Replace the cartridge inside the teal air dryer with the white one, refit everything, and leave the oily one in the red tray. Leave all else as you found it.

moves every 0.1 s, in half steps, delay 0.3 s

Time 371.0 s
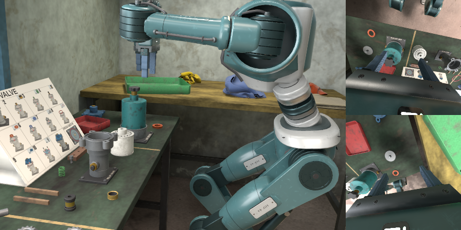C515 R465549611500600500535500594085e542506628 L477544534500600500481500402085e476500459

B516499509
hold
hold
hold
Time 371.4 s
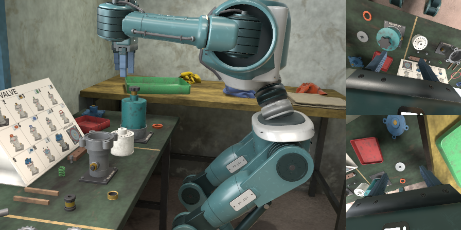C515 R444549608500600500529500596085e517506630 L461544532500600500486500401085e463500457

hold
hold
hold
L502504507500506500474
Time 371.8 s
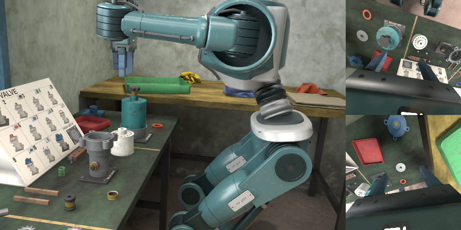C515 R444549608500600500529500596085e515506630 L461544532500600500486500401085e462500457

L506510514500514500500
L510516522500522500500
L511518526500528500500
L511522531500530500500
L513524533500532500500
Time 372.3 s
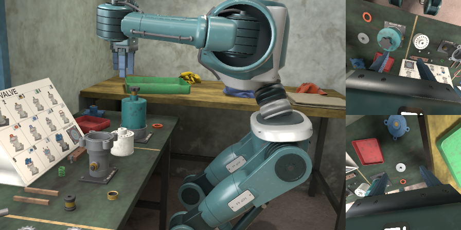C515 R444549608500600500529500596085e515506630 L461545534500600500480500402071e462501459

L512524535500534500500
L513522533502534501500
L513522533502532501500
L512520529500528500500
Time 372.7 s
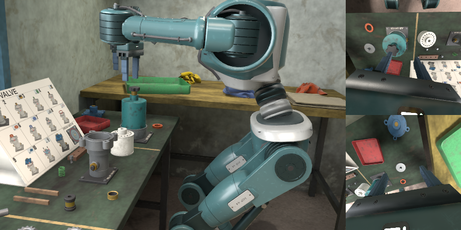C515 R444549608500600500529500596085e515506630 L463549540500600500461500408059e463503465

L508516521500520500500
L506510514500514500500
L502504507502508501500
hold
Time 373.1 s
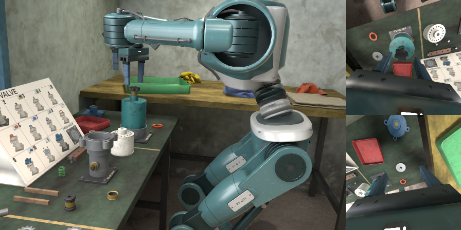C515 R444549608500600500529500596085e515506630 L466554548500600500439500421059e464505471

L500500500500500500500
hold
hold
L501516498
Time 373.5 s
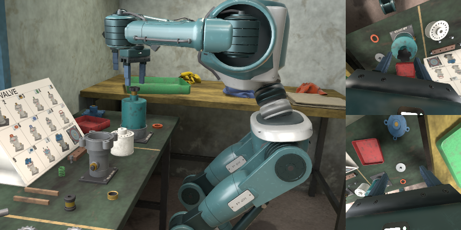C515 R444549608500600500529500596085e515506630 L466555549500600500435500424059e464506473

L499532497
L499540497
L499536497
L499528497500502500500
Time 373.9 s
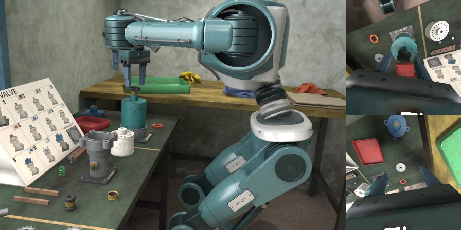C515 R444549608500600500529500596085e515506630 L467557549500600500435500424059e464507473

L498518499
L500510500
hold
hold
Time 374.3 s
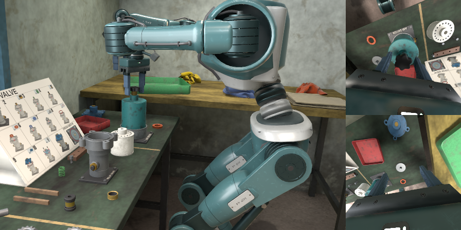C515 R444549608500600500529500596085e515506630 L466564548500600500435500424059e464511472

L500500500500500500460
L500500500500500500460
L500500500500500500460
L500500500500500500460
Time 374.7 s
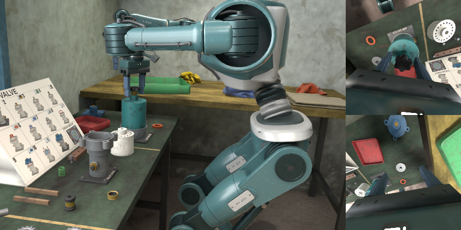C515 R444549608500600500529500596085e515506630 L466565548500600500435500424058e464512472

L500500500500500500462
hold
hold
hold
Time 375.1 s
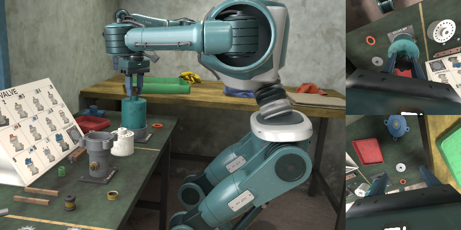C515 R444549608500600500529500596085e515506630 L466565548500600500435500424037e464512472

L500500500500492500500e499492502
L500500500500482500500
L498500499500464500500
L498500499500446500500
L498500499500420500500
L499498497500400500505
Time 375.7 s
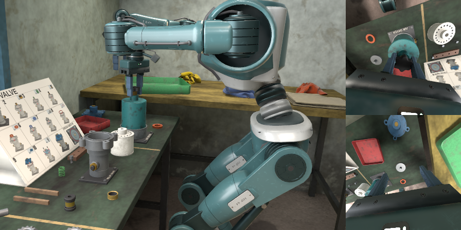C515 R444549608500600500529500596085e515506630 L466565548500600500441500419037e464511472

L499498497501388498500e499498502
L499498497501386498500
L499498497501386498500
L499498496501386498500
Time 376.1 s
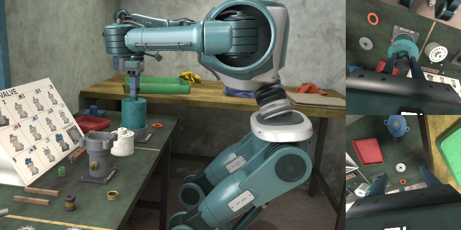C515 R444549609500600500529500596085e515506630 L466565549500600500488500401037e465512472

L499498496501386498500
L499498496501388498500e499504496
L499498496501386498500
L500498494501386498500
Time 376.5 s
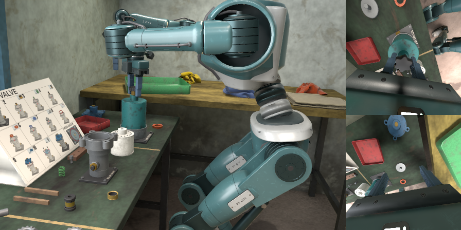C515 R444549609500600500529500596085e515506630 L466565549499600500573500431038e465512473

L500498494501386498500
L502498494501386498500e499504496
L502498494499388497500
L502496494501388498500
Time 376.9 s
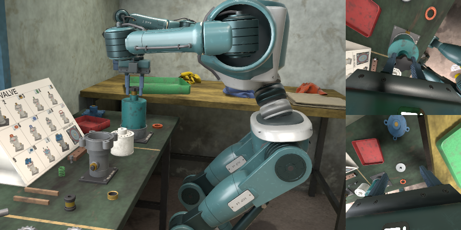C515 R444549609500600500529500596085e515506630 L466565549499600500600501506038e465514473

L504496495501388498500
L504496495501386496500e499506496
L504496495501386496500
L504496495501388496500
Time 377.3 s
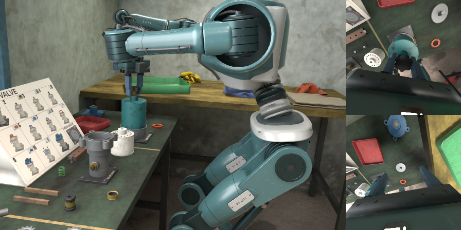C515 R444549609500600500529500596085e515506630 L466565549499600500563501578038e465515473

L505496497503388497500
L505496497503386497500e500508494
L505496497503386497500
L504496499503396497500
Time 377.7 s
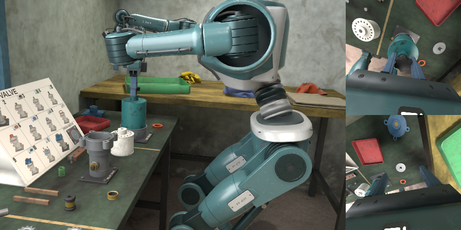C515 R444549609500600500529500596085e515506630 L466565548499600499486501599038e465517473

L503496499503434499500
L503496499503474499500
hold
hold
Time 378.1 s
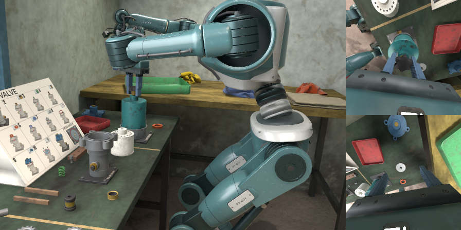C515 R444549608500600500529500596085e515506630 L466565548500600499421501561038e466519473

L500500500500500500500
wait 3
L503498499502502501513
L503496499502504501500
L503496499502504501500
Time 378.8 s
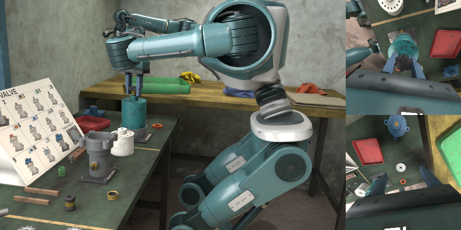C515 R444549608500600500529500596085e515506630 L466565548500600499418501557037e466520474

L500498500502512501500
L499500502502548501500
L499500502500588500500
L502500501500608500500
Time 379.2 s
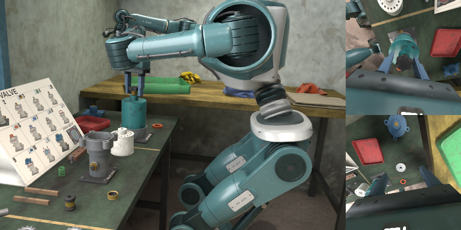C515 R444549608500600500529500596085e515506630 L466564548500600500419500559050e466520473

L502500501500612500500
L500502500500612500500e497484497
L500502500500612500500
L500500500499612502500
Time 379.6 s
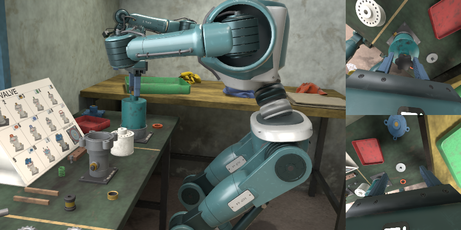C515 R444549608500600500529500596085e515506630 L466564548500600500470500595050e466519473

L500500500499612502500
L500500500500612500500
L500500500500612500500
L500500500500612500500e498486499
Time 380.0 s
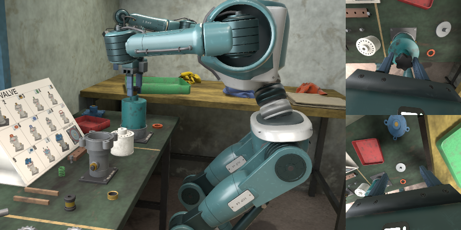C515 R444549608500600500529500596085e515506630 L466564548500600500549500587050e465516473

L500500500500614500500
L500500500502612501500
L500500500502612501500
L500500500499612502500
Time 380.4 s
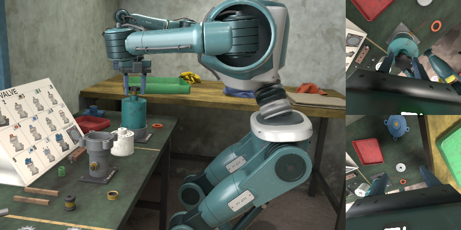C515 R444549608500600500529500596085e515506630 L466564548500600500597500524050e465514473

L500500500499612502500
L500500500500612500500e499488497
L500500500500612500500
L500500500501612503500
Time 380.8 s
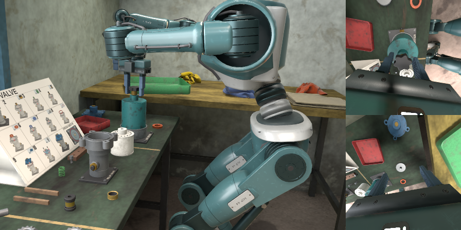C515 R444549608500600500529500596085e515506630 L466564548500600500584500445050e465513472

L500502500502612501500
L500500500500612500500
L500500500499612502500
L500500500499612502500
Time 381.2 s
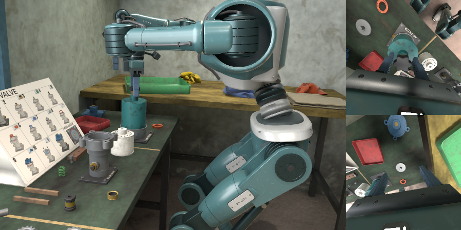C515 R444549608500600500529500596085e515506630 L466564548500600500517500401050e464512472

L500500500500610500500e499490502
L500500500500596500500
L500500500502576501482
L500500500502546501500
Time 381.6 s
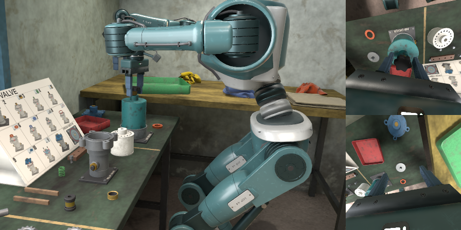C515 R444549608500600500529500596085e515506630 L466565548500600500448500415050e464511472

L500500500500520500500
hold
L502500501500494500500
L500500500500456500500
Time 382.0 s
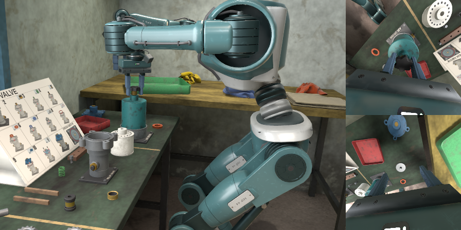C515 R444549608500600500529500596085e515506630 L466565548500600500410500456038e464510472

L500500500500416500500
L500500500501394498500e500502500
L500500500501390498500
L500500500501390498500
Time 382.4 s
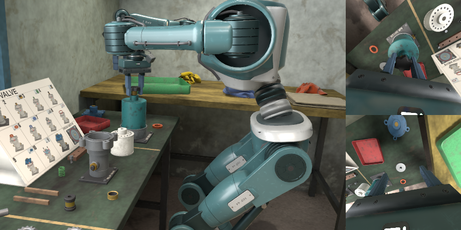C515 R444549608500600500529500596085e515506630 L466565548500600500421500439037e464511472

L498500499501390498500e500502500
L499498497501390498500
L499498497501388498500
L499498497501388496500
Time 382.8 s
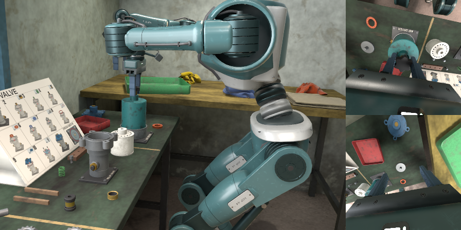C515 R444549608500600500529500596085e515505630 L466565548499600500488500401037e465511472

L499498496501390496500e499506496
L499498496501390498500
L500498494501388498500
L500498494501388498500e499506491
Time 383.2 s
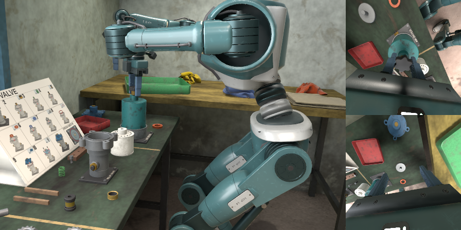C515 R444549609500600500529500596085e515505630 L466565549499600500563500422037e465512473

L500498492501390498500
L502498492501390498500
L502498492503390499500e499508491
L502498492503388499500e498502493
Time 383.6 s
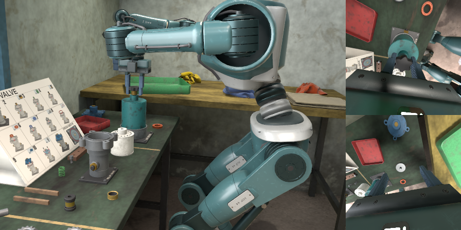C515 R444549609500600500529500596085e515506630 L466564549499600499600501492037e465513473

L504498493503390499500
L504498493503390499500
L506498494503390499500
L506496494503390499500
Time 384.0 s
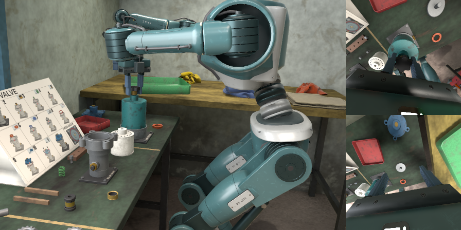C515 R444549609500600500529500596085e515505630 L466564549499600499575501566037e465514473

L506496495503390499500e500510494
L506496495503390499500
L507496498503390499500e500506494
L507496498503390499500
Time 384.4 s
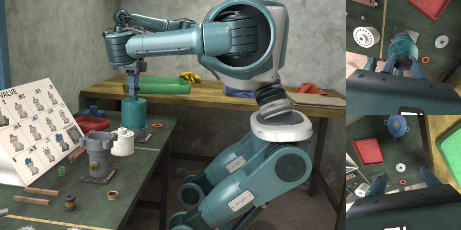C515 R443549609500600500529500596085e515506630 L465564549499600499504501600037e465517473

L507496498503398499500
L504496499503436499500
L504496499502476501500
hold
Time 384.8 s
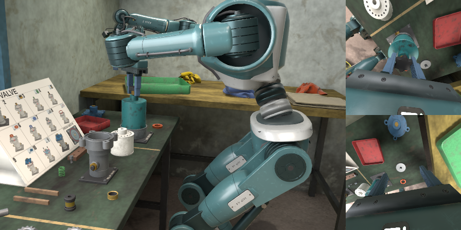C515 R444549608500600500529500596085e515505630 L466564548500600499431501572037e466518473

hold
L500500500500500500500
hold
hold
hold
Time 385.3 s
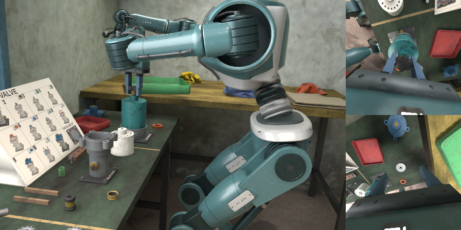C515 R444549608500600500529500596085e515505630 L466564548500600499418501557037e466520473

L502498501502502501513
L504496501502504501500
L504496501502506501500
L500498500502512501500
L500500500500548500500
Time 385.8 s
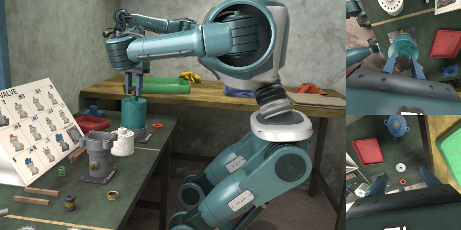C515 R444549608500600500529500596085e515505630 L466564548500600499418500557038e466520473

L500500500500588500500
L500500500500608500500
L500502500500612500500
L500502500500614500500e497484497
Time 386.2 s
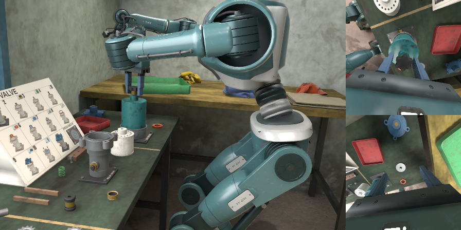C515 R444549608500600500529500596085e515505630 L466564548500600500423500564050e466519473

L500500500500614500500
L500500500501612503500
L500500500502612501500
L500500500500612500500
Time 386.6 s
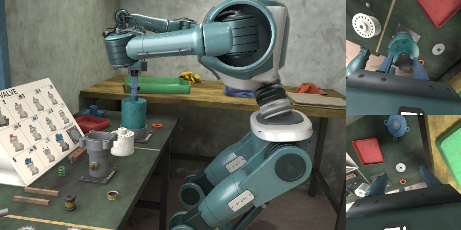C515 R444549608500600500529500596085e515505630 L466564548500600500500500600050e465517473

L500500500499612502500
L500500500499614502500e499490497
L500500500500614500500
L500500500500612500500
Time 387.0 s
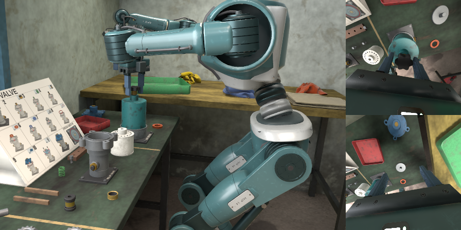C515 R444549608500600500529500596085e515505630 L466564548500600500573500568050e465515472

L500502500499614502500
L500500500499614502500e499488497
L500500500500612500500
L500500500500612500500
